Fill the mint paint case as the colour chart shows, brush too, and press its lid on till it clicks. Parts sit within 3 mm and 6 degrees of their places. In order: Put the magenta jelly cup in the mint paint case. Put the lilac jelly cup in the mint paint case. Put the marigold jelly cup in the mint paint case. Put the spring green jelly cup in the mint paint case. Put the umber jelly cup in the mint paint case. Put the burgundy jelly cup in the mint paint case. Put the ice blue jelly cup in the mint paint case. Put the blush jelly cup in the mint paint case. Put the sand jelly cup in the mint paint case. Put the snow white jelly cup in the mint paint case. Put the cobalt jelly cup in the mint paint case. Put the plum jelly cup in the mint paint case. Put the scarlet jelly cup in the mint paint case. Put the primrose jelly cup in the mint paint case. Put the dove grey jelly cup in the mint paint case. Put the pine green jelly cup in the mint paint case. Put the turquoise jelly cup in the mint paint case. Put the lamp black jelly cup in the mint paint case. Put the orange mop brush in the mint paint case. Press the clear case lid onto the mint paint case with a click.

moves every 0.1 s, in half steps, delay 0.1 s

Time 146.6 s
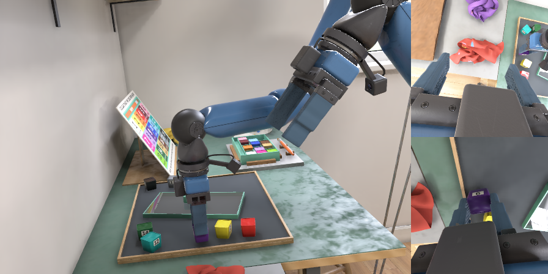C515 R487600445499600500485500599035e560537481 L525538391436577495493500600094e618550397

R523450559
R531466584
R534482598
R536494602501502497500
R536500602
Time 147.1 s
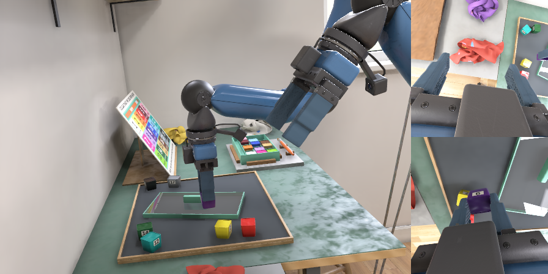C515 R494590465499600499486500599035e571545492 L525538391436577495493500600094e618550397

R536500602502502499500
R536500602
R538502601500502500500
R536502602500504500500
R536500602
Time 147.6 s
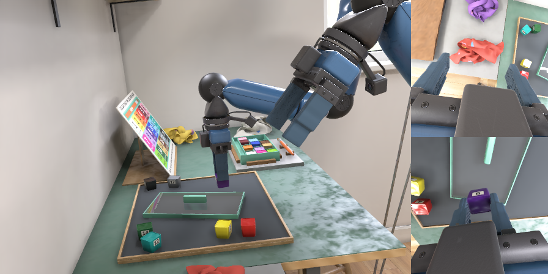C515 R504590493500600499488501599035e583549501 L525538391436577495493500600094e618550397

R535500600502502499500
R535500600
R536500602503502501500
R536500602
R536502602502502499500
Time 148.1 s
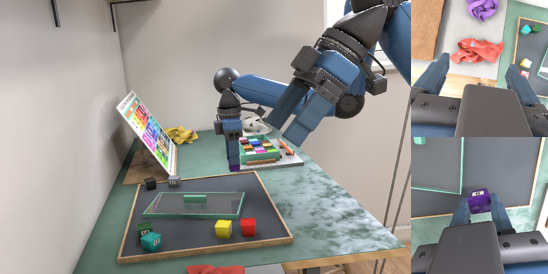C515 R514590521499600499490501599035e591550505 L525538391436577495493500600094e618550397

R535500600
R535500600502502499500
R534500603502504499500
R534500603
R534500603
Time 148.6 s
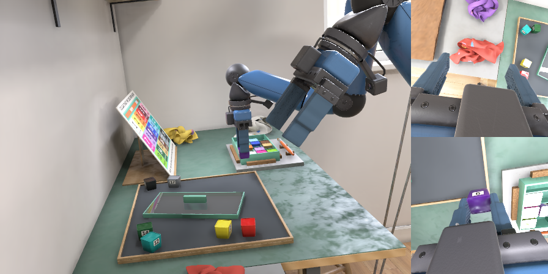C515 R524590548500600499492501600035e590550510 L525538391436577495493500600094e618550397

R536500602502502499500
R536500602
R534500603502502499500
R533500601
R531502593
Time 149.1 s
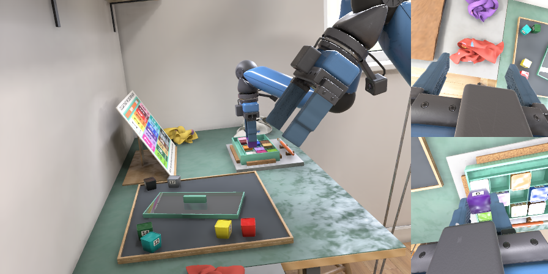C515 R533590576500600499493501600035e586548521 L525538391436577495493500600094e618550397

R528506579
R520514553503502501500
R510518529
R502512511
hold
